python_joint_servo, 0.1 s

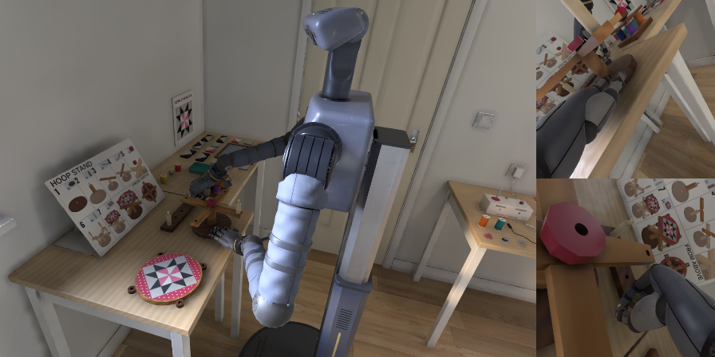R joints 29 42 -55 94 31 -44 7, 536 -199 893, 13 -16 -98, 78 62 0, 0, tips 15 36 124, 16 55 125, 6 44 65, -10 41 58, -22 41 53. L joints 2 25 -66 99 -30 -32 53, 332 -37 824, 25 -20 -95, -73 61 -32, 30, tips 56 -104 74, 27 -144 96, 4 -154 102, -18 -145 97, -40 -124 84. Torso joints 871. Base. Camera 23 831 1650, 19 -86 -48, -96 -26 8
right.servo_j([0.498, 0.737, -0.967, 1.638, 0.545, -0.768, 0.128])
right.gripper.move(0.000)
right.move_thumb(0.015, 0.036, 0.124)
right.move_index(0.016, 0.055, 0.125)
right.move_middle(0.006, 0.044, 0.065)
right.move_ring(-0.010, 0.041, 0.058)
right.move_little(-0.022, 0.041, 0.053)
left.servo_j([0.038, 0.430, -1.154, 1.723, -0.530, -0.551, 0.918])
left.gripper.move(0.030)
left.move_thumb(0.056, -0.104, 0.074)
left.move_index(0.027, -0.144, 0.096)
left.move_middle(0.004, -0.154, 0.102)
left.move_ring(-0.018, -0.145, 0.097)
left.move_little(-0.040, -0.124, 0.084)
torso.move(0.871)
base.move(0.000, 0.000, 0.000)

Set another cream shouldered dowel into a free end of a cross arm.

right.servo_j([0.527, 0.768, -0.951, 1.708, 0.583, -0.834, 0.132])
right.move_thumb(0.016, 0.043, 0.122)
right.move_index(0.017, 0.048, 0.123)
right.move_ring(-0.010, 0.042, 0.057)
right.move_little(-0.021, 0.041, 0.053)
left.servo_j([0.066, 0.429, -1.177, 1.712, -0.467, -0.588, 0.895])
left.gripper.move(0.016)
left.move_index(0.026, -0.143, 0.097)
left.move_middle(0.004, -0.140, 0.115)
left.move_ring(-0.018, -0.144, 0.098)
left.move_little(-0.040, -0.125, 0.084)
